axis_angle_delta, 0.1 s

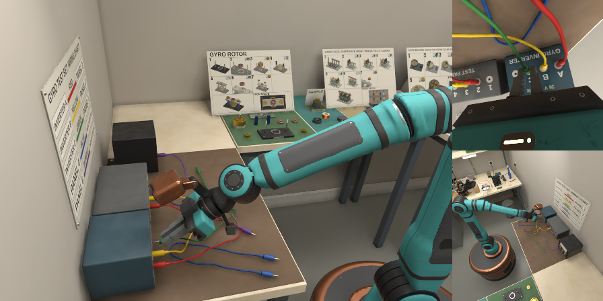R 741 22 64, 77 17 -61, -21 98 0, 12. Base. Camera 638 604 663, -4 -86 -51, -100 3 4

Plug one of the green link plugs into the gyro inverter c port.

position: 0.4 0.1 -0.3; gripper: 0.0
base: 0.0 0.0 0.0
